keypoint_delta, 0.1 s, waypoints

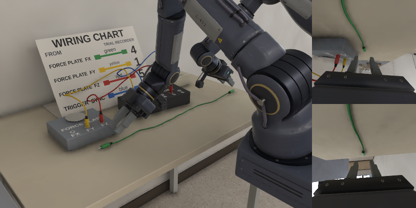R 291 430 1200, 58 65 50, -66 0 75, 34. L -121 429 810, -66 64 -39, 50 0 -86, 34. Base. Camera 488, 0 40 92, 100 1 0

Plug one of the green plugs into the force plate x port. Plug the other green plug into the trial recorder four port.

R524541519492498511508498493 L471540484498500507506500493 B501501500
